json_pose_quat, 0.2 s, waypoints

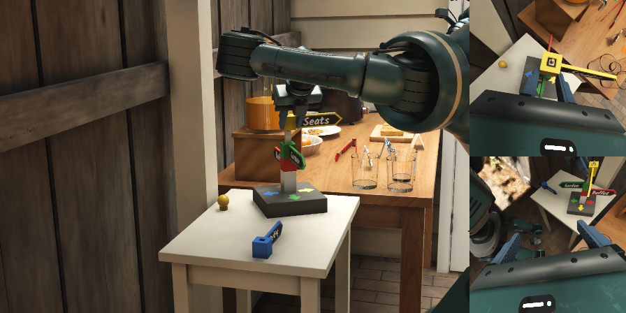R 341 -191 342, -1 79 -61, 100 2 0, 110. L 526 116 230, 58 -25 -78, -39 -92 1, 33. Base. Camera -693 1108 529, 81 -54 -24, -56 -82 -3
{"right": {"position": [0.341, -0.191, 0.342], "rotation": [0.313, -0.630, -0.641, -0.309], "gripper": 0.110}, "left": {"position": [0.526, 0.116, 0.230], "rotation": [0.070, 0.924, -0.186, 0.327], "gripper": 0.033}, "base": [0.000, 0.000, 0.000]}

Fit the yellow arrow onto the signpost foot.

{"left": {"position": [0.526, 0.116, 0.220], "rotation": [0.071, 0.923, -0.187, 0.328], "gripper": 0.000}}
